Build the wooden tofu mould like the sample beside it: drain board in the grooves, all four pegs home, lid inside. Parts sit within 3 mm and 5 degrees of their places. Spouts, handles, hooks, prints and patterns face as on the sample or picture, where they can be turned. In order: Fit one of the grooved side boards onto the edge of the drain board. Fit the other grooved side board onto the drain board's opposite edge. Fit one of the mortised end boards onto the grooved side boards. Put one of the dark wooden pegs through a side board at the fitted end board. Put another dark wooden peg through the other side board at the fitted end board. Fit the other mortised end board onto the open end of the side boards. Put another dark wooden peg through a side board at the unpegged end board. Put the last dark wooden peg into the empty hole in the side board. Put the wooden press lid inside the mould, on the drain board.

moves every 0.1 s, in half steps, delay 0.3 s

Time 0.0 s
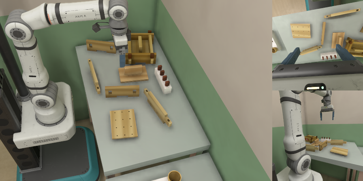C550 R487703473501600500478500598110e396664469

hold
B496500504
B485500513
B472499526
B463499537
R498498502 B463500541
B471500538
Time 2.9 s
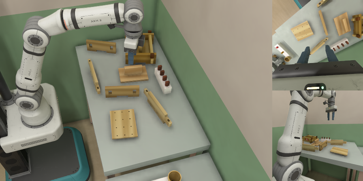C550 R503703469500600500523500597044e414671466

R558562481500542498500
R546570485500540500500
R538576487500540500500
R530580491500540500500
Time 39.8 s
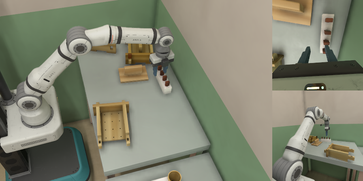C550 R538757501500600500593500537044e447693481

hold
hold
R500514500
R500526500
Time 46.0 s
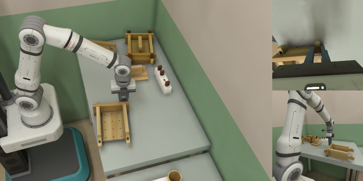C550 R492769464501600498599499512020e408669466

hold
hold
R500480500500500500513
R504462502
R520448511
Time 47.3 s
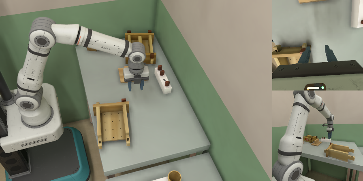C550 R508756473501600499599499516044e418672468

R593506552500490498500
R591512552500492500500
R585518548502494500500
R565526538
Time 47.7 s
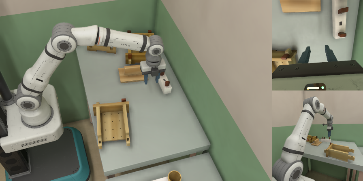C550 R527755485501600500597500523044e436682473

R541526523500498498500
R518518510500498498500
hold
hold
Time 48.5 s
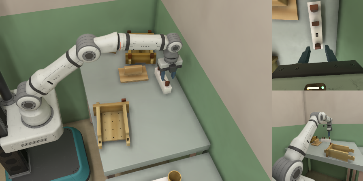C550 R546761496501600500596499529044e454700479

R500540500500500500490
R498534498
R500524500
R500512500
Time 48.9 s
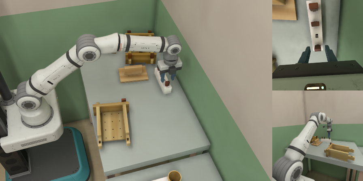C550 R546766496501600500596499529044e455700479

R500504500
hold
R500498500500500500466
hold
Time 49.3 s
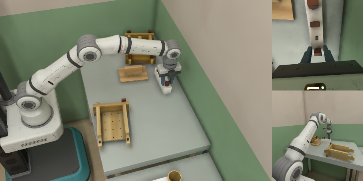C550 R546771496501600500596499529034e455701479

hold
hold
hold
hold
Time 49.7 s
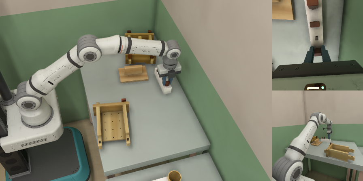C550 R546771496501600500596499529021e455701479

R500480500
R498458500
R496438498
R492434496
R470438487
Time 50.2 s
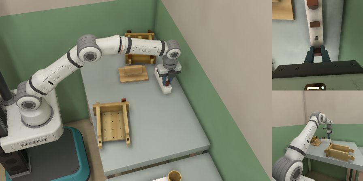C550 R546770496501600500596499529020e455701479

R443448477500502500500
R417458468500504500500
R405470462500504500500
R399482459500506502500
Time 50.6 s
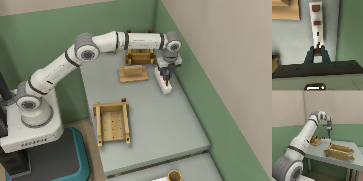C550 R544758495501600500596499529020e452697478

R395486459500506502500
R397492459500506502500
R397494459500506500500
R397498459500506500500
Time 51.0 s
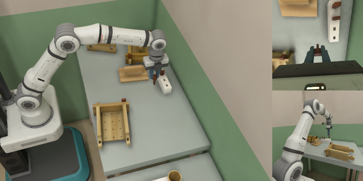C550 R526751487501600500597499526020e434681474

R395498459498506502500
R397498459498506502500
R399500459500506502500
R397500457500506500500
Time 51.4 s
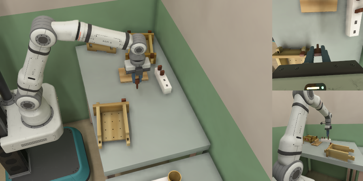C550 R505750479502600501598498521020e414671469

R397502459500506500500
R397504459500506502500
R405508462500506502500
R425510470
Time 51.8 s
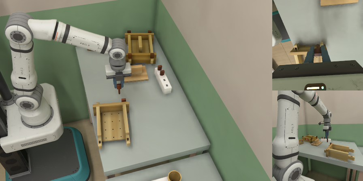C550 R483750470501600500599499517020e394665466

R447512479
R474510489498502502500
R490504496
hold
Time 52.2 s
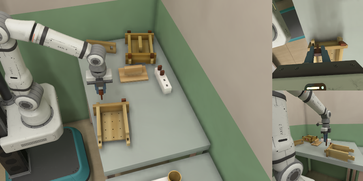C550 R464752463501600500599499513020e376664466

hold
hold
R502516498496500498500
R500532496494500498500
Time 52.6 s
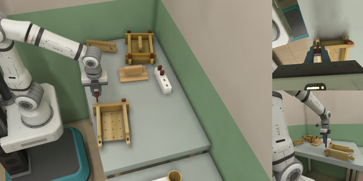C550 R461753461500600499599500513020e373664466

R500534496494500498500
R500526498
R500524500
R500526500
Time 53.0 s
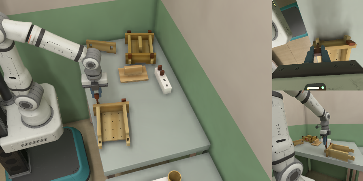C550 R461757461501600497599499513020e374664466

R500528500
R500532500
R500536500
R500538500
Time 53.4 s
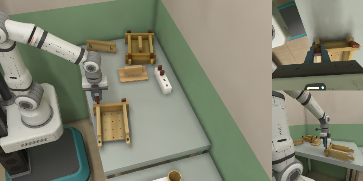C550 R461762460502600496599499513020e376664466

R500536500
R500532500
R498524500
hold
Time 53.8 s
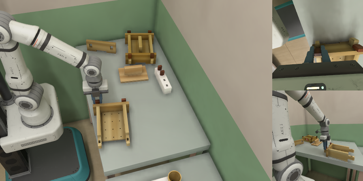C550 R461769460502600496599499513020e379664466

hold
R500510498506500502500
R500500496508500502511
R500500496
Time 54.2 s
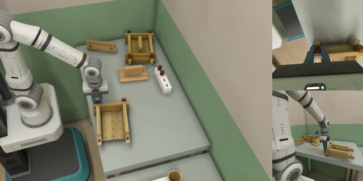C550 R461769461502600496599498513020e380664466

R498500498
hold
hold
hold
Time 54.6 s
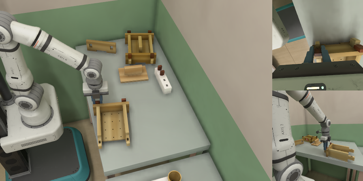C550 R461769460501600499599499512026e380664466

R502484500502500500513
R500472506502498500500
R499468524500496500500
R499476548500490500500
R498484576500480500500
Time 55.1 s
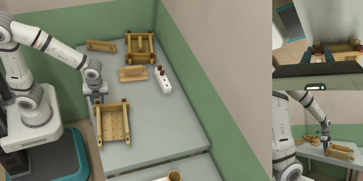C550 R461768460501600499599499513040e379664466

R496490596500470500500
R495492606500464500500
R497494606500462500500
R497496606502460502500
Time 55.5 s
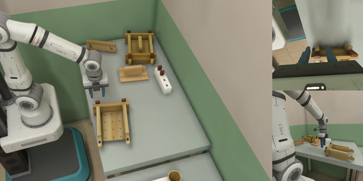C550 R461763469501600500598499520044e376664466

R495498606502460502500
R495498606502462500500
R495500606502462500500
R497500606502462500500
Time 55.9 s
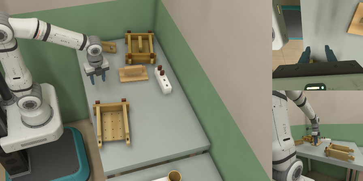C550 R460762491501600499589499545044e379664466

R497500606500462500500
R495500606500462500500
R497500606502462502500
R497500606502462502500
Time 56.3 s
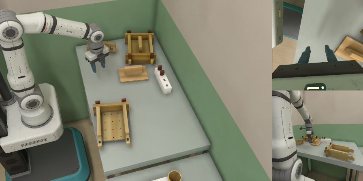C550 R459761512501600500574499567044e385665469

R497500606502460500500
R495502608500460500500
R497502606500462500500
R497500606502462500500
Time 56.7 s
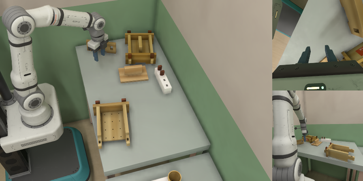C550 R458761534501600500554500584044e393666478

R497498600502464500500
R496500584502472502500
R498502564500480502500
R499500534500490500500
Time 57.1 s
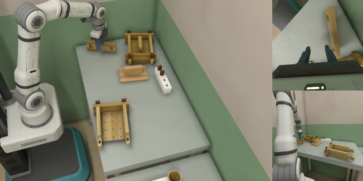C550 R457761556501600500529500596044e400670490

hold
hold
R500500498502500500500
hold
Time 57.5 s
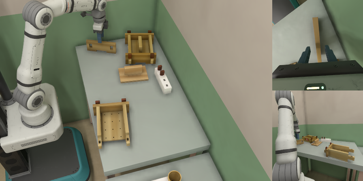C550 R456761569500600499513501599044e404673499

hold
hold
hold
R500516500
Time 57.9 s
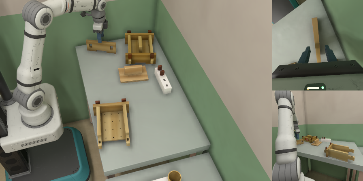C550 R456761569501600500513500599044e404673499

R498534500
R498552500
R498556500500500500484
R500546500
R500532498
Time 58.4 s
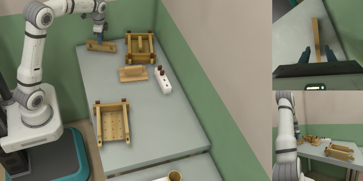C550 R456766569500600500513500599044e404673499

R500516498
hold
hold
R500498500500500500472
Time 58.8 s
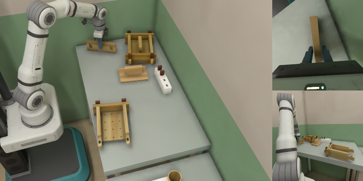C550 R456774569500600500513500599028e406675502

hold
hold
hold
hold
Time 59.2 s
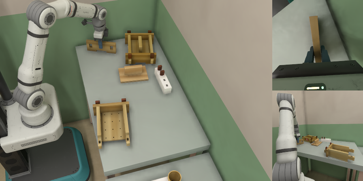C550 R456775569500600500513500599016e406675502

hold
R500476498
R500450492
R505424468
R509414444
R514420418
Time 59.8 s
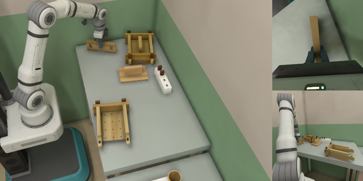C550 R456773569500600500513500599015e406675502

R514436404500498500500
R517454392498496500500
R517462388498496500500
R519472386498494500500
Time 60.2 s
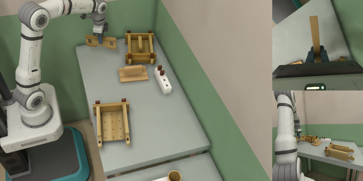C550 R458757559501600501513499599015e401670491

R519478384500494500500
R519482382498494500500
R519486382498494500500
R519490382498494500500
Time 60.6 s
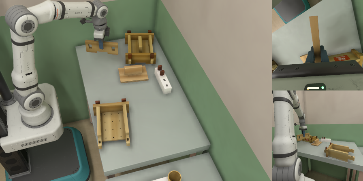C550 R462749537501600501510499599015e393666478

R519492380498494500500
R521494380498494500500
R521498380498494500500
R521500380498494500500
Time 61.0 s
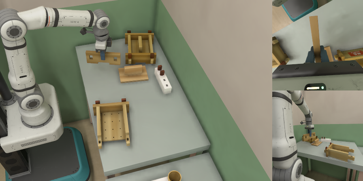C550 R465746513500600501506499600015e386665470

R519500380498494500500
R519500380500494500500
R521500380500492500500
R521500380498492498500
